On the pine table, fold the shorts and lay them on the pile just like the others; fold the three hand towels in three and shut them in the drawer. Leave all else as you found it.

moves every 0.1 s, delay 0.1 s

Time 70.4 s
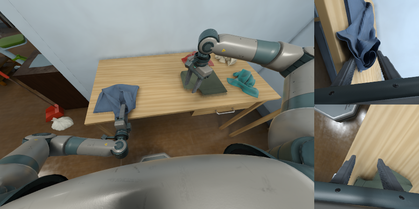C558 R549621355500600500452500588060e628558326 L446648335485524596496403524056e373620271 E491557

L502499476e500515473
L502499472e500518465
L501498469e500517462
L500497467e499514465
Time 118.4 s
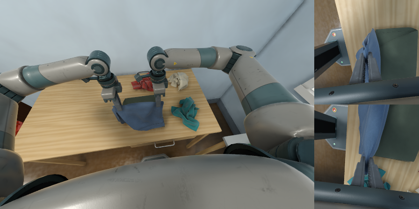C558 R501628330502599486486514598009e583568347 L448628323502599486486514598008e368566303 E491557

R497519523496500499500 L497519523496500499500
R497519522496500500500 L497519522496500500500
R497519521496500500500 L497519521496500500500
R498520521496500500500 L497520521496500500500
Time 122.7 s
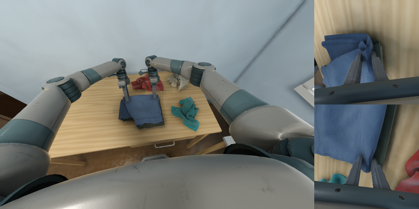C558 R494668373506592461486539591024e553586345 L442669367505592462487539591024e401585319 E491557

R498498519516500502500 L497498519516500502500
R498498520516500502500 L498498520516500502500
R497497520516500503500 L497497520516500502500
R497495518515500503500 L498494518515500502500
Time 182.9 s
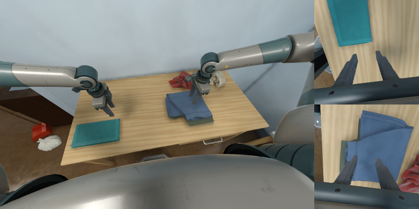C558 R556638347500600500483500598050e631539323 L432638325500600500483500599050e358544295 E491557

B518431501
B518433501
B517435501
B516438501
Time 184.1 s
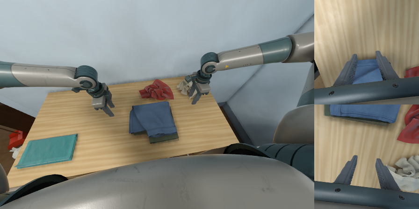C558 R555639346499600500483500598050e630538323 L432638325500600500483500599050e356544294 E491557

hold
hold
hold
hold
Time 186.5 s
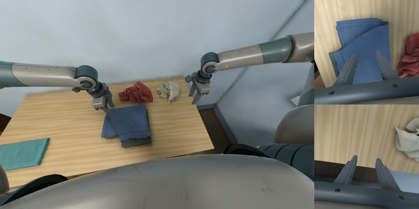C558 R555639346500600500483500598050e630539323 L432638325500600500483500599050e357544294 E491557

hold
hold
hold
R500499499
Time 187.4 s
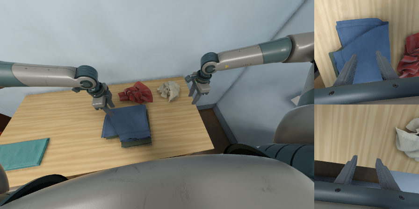C558 R555639347500600500484500599050e630539323 L432638325500600500483500599050e357544294 E491557

R466500513500521500500
R465501513500522500500
R465501513500522500500
R465501512501522500500e464501524
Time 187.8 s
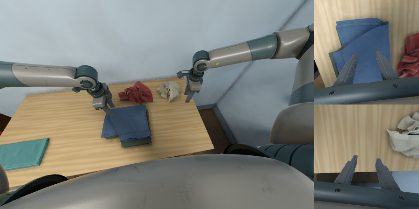C558 R546639350500600499504501600050e622539330 L432638325500600500483500599050e357544294 E491557

R465501513501523500500e466500522
R466501512501523500500
R467502512500523500500
R467502512500522500500
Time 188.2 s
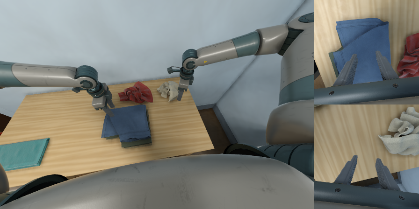C558 R535639355500600500528500596050e612539337 L432639325500600500483500599050e357544294 E491557

R468503512500522500500
R469503511501522500500
R469503511501523500500
R470504510501523501500
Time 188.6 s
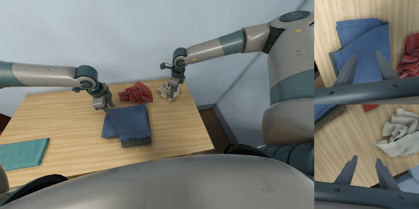C558 R525640359500600499550500587050e602540342 L432638325500600500483500599050e358544294 E491557

R470504510501523501500e469506512
R471504510501522501500e469504511
R472505510500521500500
R472508510500520500500
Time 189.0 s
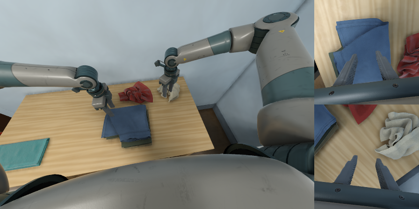C558 R516642362500600500570500572050e593542346 L432639325500600500483500599050e358544294 E491557

R473510509500519500500
R473512509501519500500
R474514509501519500500
R474516509501519501500
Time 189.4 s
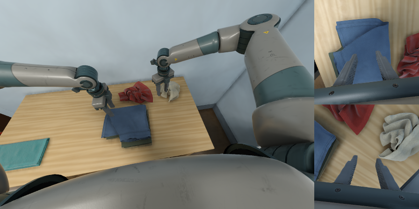C558 R507645365501600499584500555050e584545348 L432638325500600500483500599050e358544294 E491557

R475518508500519501500
R475520508500519501500
R475521508500519500500
R476523508501519500500
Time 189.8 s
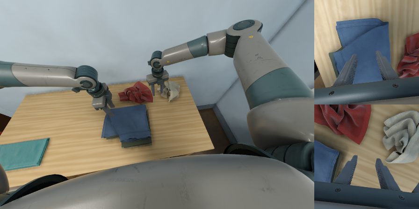C558 R499650368500600499593500537050e575549350 L432638325500600500483500599050e358544294 E491557

R477523507501520500500
R478525506501520500500
R479525506501519500500
R483520504500515500500
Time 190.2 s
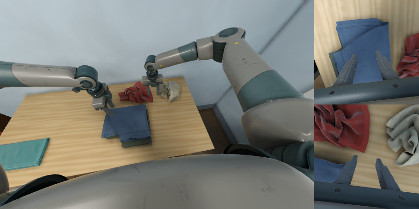C558 R492658371500600500599500516050e567555351 L433638325500600500483500599050e358544294 E491557

R490512503
hold
R499501500
hold
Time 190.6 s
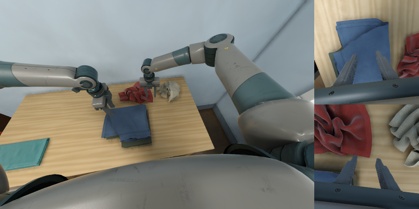C558 R487663372501600499600499503050e562560351 L433639325500600500483500599050e358544294 E491557

hold
R501509500501500501500
R501518501501499502497
R502526501500499503500
R502527502500499503500e500519497
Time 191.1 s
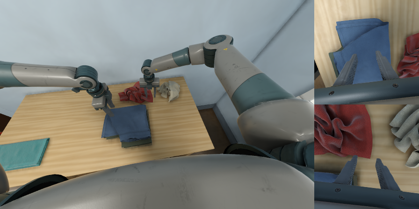C558 R487666372500600500600500503049e561561351 L433638325500600500483500599050e358544294 E491557

R502525501500499503500e500518497
R501521501e499515497
R501518500e499514497
R501515500e496511498
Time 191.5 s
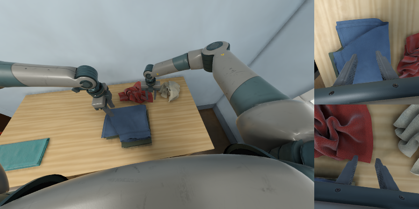C558 R487674373497600500600503504047e562567350 L432639325500600500483500599050e358544294 E491557

R501514499
R501512499
R501510499500500501500
R501507499500500501496
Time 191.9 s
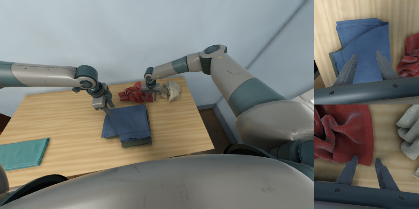C558 R487678373497600500600503505047e561570350 L433638325500600500483500599050e358544294 E491557

R500504499
R499502499500500501495
R498501499
R498501499500500501494
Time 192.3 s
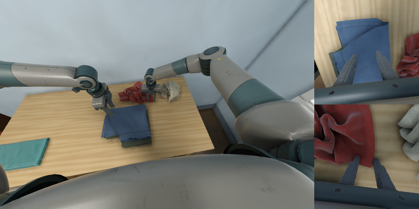C558 R487680373495600500600505505038e561571349 L432638325500600500483500599050e358544294 E491557

R497501499
R497501499500500501496
R497501499
R497501498500500501496
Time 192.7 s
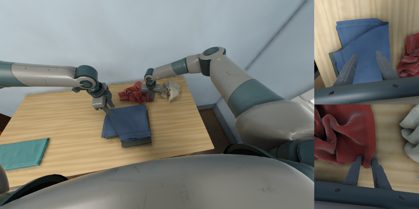C558 R486680373494600500600506505028e560571349 L432638325500600500483500599050e358544294 E491557

R497501498500500502500
R497501498500500502495
R497501498500500503500
R497501498500500503496
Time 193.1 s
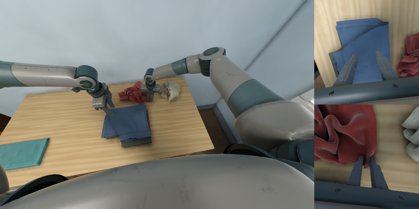C558 R485680373493600500600507505019e561572349 L432638325500600500483500599050e358544294 E491557

R497501498
R497501498500500502492
R496501498500500501492
R497501498
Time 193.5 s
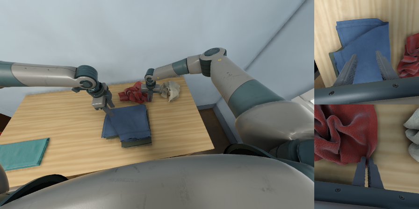C558 R484680373490600500599510505007e561572349 L432638325500600500483500599050e358544294 E491557

hold
hold
hold
hold
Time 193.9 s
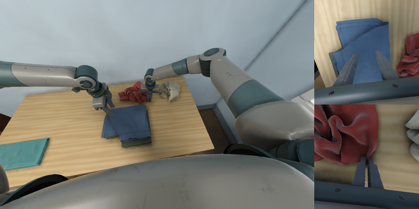C558 R483680373490599500599510505007e561572349 L432638325500600500483500599050e358544294 E491557

R504495493500499499500
R507489488500497497500
R511484483500496496500
R513481481500495495500
R514481481500495495500
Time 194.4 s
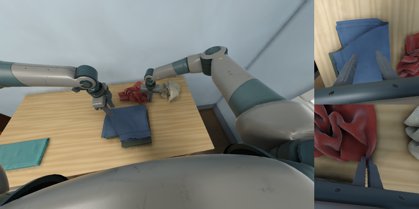C558 R484678371492600500599508507006e562570349 L433638325500600500483500599050e358544294 E491557

R514482480500495495500
R514485480500495495500
R514487480500495496500
R514491479500495497500
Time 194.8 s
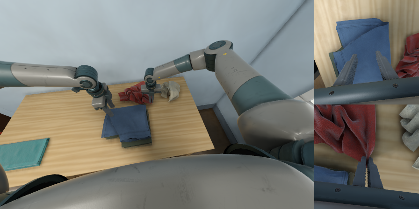C558 R488672365497600500599503512006e564565350 L432638325500600500483500599050e358544294 E491557

R513492479500495498500
R513494478500495499500
R513494478500495499500e509493500
R514495477500494500500e509492500
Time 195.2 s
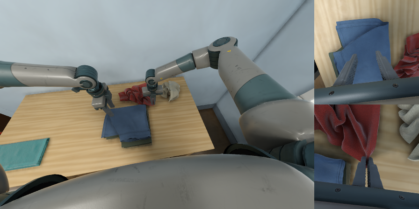C558 R492670359500600500598500518006e567562350 L432638325500600500483500599050e358544294 E491557

R513495477500494500500e509493500
R513496477499494500500
R513496477499495500500
R514497477499495500500
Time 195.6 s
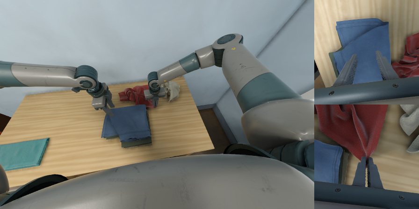C558 R496669352500600500597500524006e571559351 L432638325500600500483500599050e358544294 E491557

R514497476500494500500
R514497475500494500500
R514497475500494500500
R514498475500495500500
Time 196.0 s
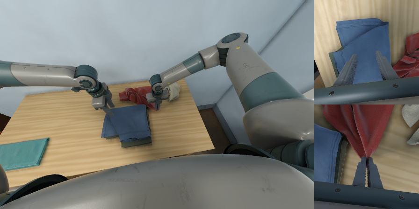C558 R500668345500600500596500529006e574559350 L432638325500600500483500599050e358544294 E491557

R513499476500495500500
R510499482
R506499489
R503499495499499499500
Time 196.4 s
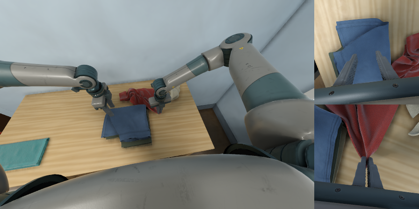C558 R504667338500600500594500534005e578559350 L432638325500600500483500599050e358544294 E491557

hold
hold
hold
hold
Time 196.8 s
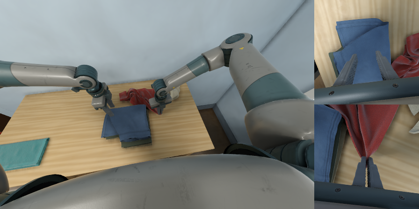C558 R505667337500600499594500535005e578559349 L432638325500600500483500599050e358544294 E491557

R496490508501497501500e497491501
R492480516501494501500e493483502
R488471524501491500500e492475503
R486467526500491500500e490473503
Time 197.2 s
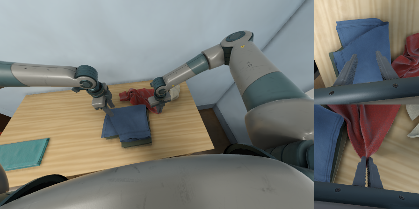C558 R503665340500600500592500538005e577557350 L432638325500600500483500599050e358544294 E491557

R486466526500490500500e491475503
R486465526500490500500
R487465524500490500500
R487464523500490500500
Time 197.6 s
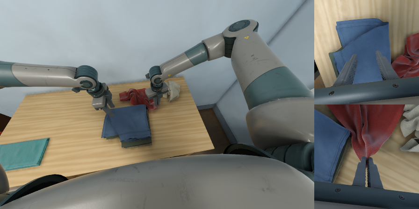C558 R499654348500600500588500548005e574549350 L432638325500600500483500599050e358544294 E491557

R488464522500491500500
R489464520500490500500
R489463519500490501500
R490463517501490500500
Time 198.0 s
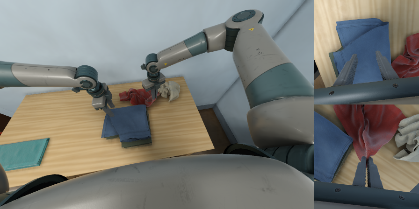C558 R495644355500600500582500557005e572542351 L432638325500600500483500599050e358544294 E491557

R491463516503489499500
R492463516505487497500
R492462515506485496500e483473498
R492461516507484495500
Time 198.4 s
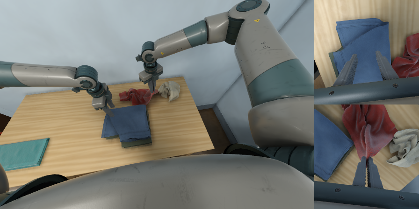C558 R491632361502600503575497566005e570536350 L432638325500600500483500599050e358544294 E491557

R492461516508484494500
R492460515508484494500
R493460515508484495500
R493459514508484495500
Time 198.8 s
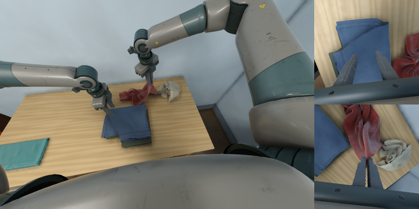C558 R489620366506599511562487578005e565527349 L433638325500600500483500599050e358544294 E491557

R494459513508484495500
R494459512508484495500
R495459510508484495500
R496459509508484495500
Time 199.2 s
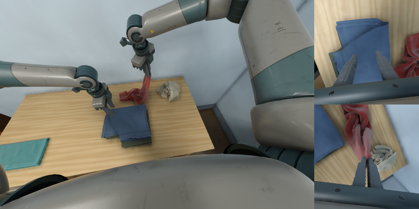C558 R486608370509597521547477586005e562519347 L433638325500600500483500599050e358544294 E491557

R498459507508484494500e494473491
R499459505508484495500e496473490
R500459504510486496500
R501459502511488497500
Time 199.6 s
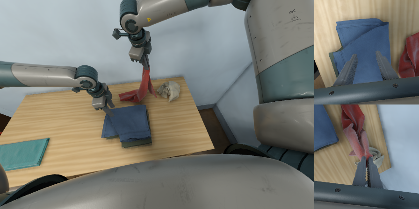C558 R485596373510595531530468590005e561510344 L433638325500600500483500599050e358544294 E491557

R502459501511489498500
R503458500512489498500
R504458498512489498500
R504458497512489498500
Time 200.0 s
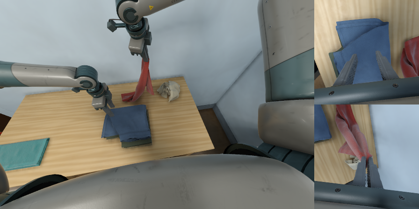C558 R485583374507590543518456588005e563502341 L433638325500600500483500599050e358544294 E491557

R504458496512489499500
R505458496512490499500e514475485
R506459495512490499500e515476484
R506459495512490499500e515477484
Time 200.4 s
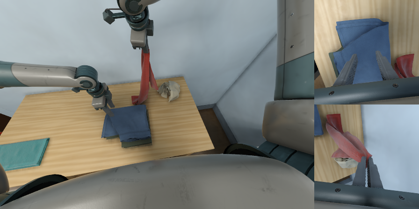C558 R486571373503583555507445583005e567494336 L433638325500600500483500599050e358544294 E491557

R505459494512489498500e516480484
R505459494511490499500e517482485
R506461493510492499500e516483485
R507461493510494500500e515483485
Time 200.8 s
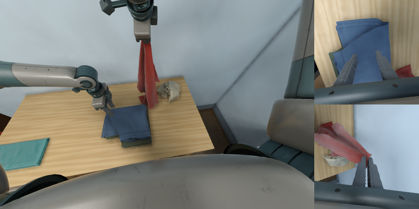C558 R488558371497576565497435576005e571487331 L432638325500600500483500599050e358544294 E491557

R507462492509496500500e514484485
R508462492509496501500e514485485
R508463491509497501500e515486485
R509463491509497501500e515487485
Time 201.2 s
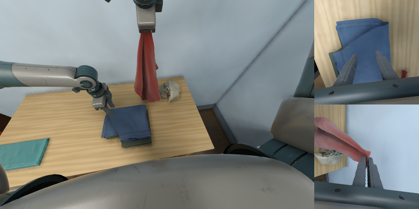C558 R489547369493569572494428569005e576481326 L432639325500600500483500599050e358544294 E491557

R509464490508497501500e516487484
R509464490508497501500
R510465489508497501500
R510467489508497501500
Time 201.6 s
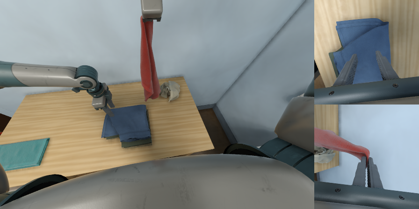C558 R492536367490563577492422562005e581476321 L432639325500600500483500599050e358544294 E491557

R508475491506498500500
R505485494504499500500
hold
hold
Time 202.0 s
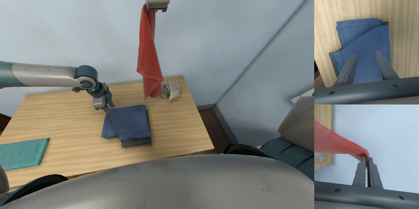C558 R494529365488558581491418557005e585474317 L432638325500600500483500599050e358544295 E491557

hold
hold
hold
hold
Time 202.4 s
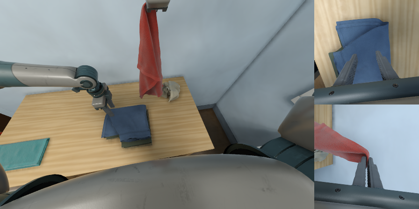C558 R494528365488558581491418557005e585473316 L432639325500600500483500599050e358544294 E491557

R502499498
hold
hold
hold
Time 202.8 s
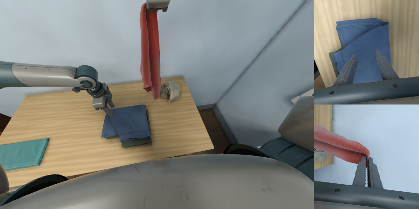C558 R494528365488558581491418557005e585473316 L432639325500600500483500599050e358544294 E491557

hold
hold
hold
hold
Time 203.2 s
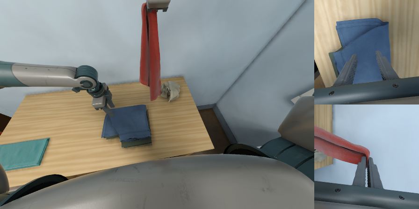C558 R494528364488558581491418557005e585473316 L432638325500600500483500599050e358544294 E491557

hold
hold
hold
hold
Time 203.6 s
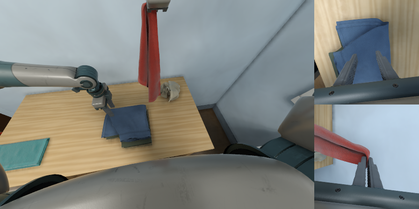C558 R494528364488558581491418557005e585473316 L432639325500600500483500599050e358544294 E491557

hold
hold
hold
hold
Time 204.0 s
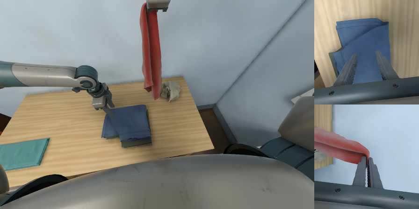C558 R494528364488558581491418557005e585473316 L432639325500600500483500599050e358544294 E491557

hold
hold
hold
hold
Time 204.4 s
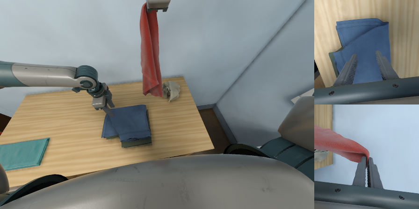C558 R494528364488558581491418557005e585473316 L432639325500600500483500599050e358544294 E491557

R501498499500494500500 L502494502501500496500
R501498499500488500500 L502489504501500492503
R501498499500484501500 L503484506502500489500
R501498498501482501500 L503482507502500487500
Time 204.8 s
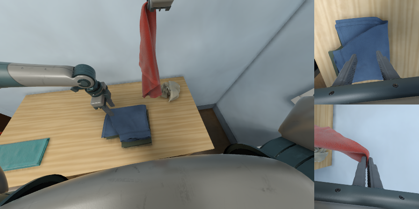C558 R494528365483558580487418556005e588475316 L433637326505600501483500599053e357544293 E491557

R500497498501482501500e534520502 L503481508503500487500
R499497498501482500500 L503481508503500486500
R499498498500482500500 L503481508502500486500
R499498498500482500500 L503481508502500486503
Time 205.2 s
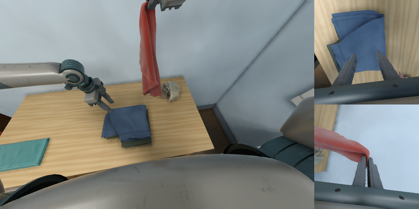C558 R494528364468557575477418552005e599481317 L433631328519598503483500599053e350544285 E491557

R500498498500481500500 L503481508502500486500
R500498498500481501500 L503481508503500487503
R501498498500481501500 L503481508503500487500
R500497497500482501500e526522499 L503481507503500487500
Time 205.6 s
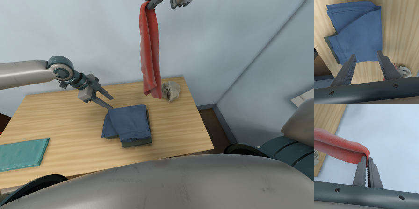C558 R493528364454558567467418547005e608488317 L434626331533594505483500599057e346545278 E491557

R500497497500482500500 L503480507502500486500
R500497497501482500500 L502480507502500486500
R500497497501482500500 L502480507502500486500
R501498496500482501500 L502481507503501486504
